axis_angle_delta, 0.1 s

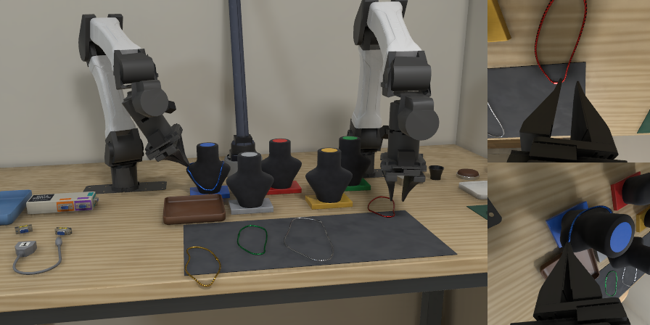R 151 -148 82, -3 50 -86, 14 86 49, 0. L 344 273 42, 2 -1 -100, 28 96 0, 20. Camera 1274 -144 389, -96 11 -27, 12 99 -2

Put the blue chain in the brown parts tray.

right position: 0.0 0.0 0.1; gripper: 0.2
left position: 0.0 0.0 0.0; rotation: 0.00 -1.00 -0.07 0.1
